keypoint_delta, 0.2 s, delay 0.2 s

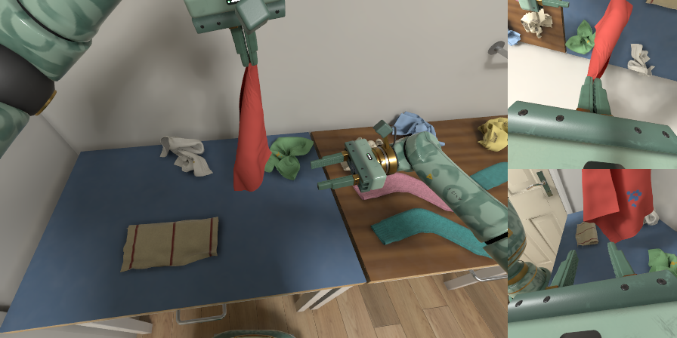R 148 421 314, -96 25 -10, -10 0 99, 50. L -8 177 363, 14 92 35, -99 16 -3, 2. Base. Head 0 52. Camera 1382, 0 79 62, 100 0 0

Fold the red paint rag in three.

R496498499 L500500502495501501504500498 B500500500 E500500
